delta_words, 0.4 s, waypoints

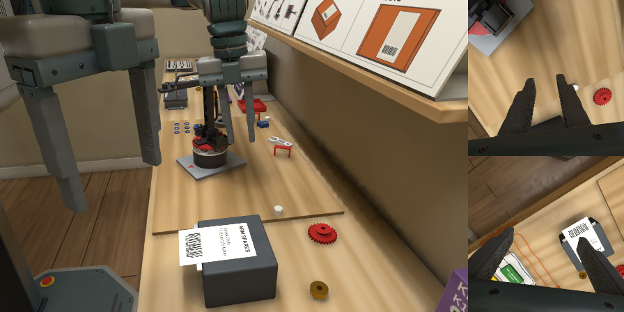R -131 187 306, 0 100 0, 51 0 86, 97. L 15 282 613, 12 99 -3, 99 -12 -5, 33. Camera 433, 0 47 88, 100 0 0

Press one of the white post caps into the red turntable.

R right 0 L right 40 down 56 near 40 tipnear 9 ccw 18 tipleft 2
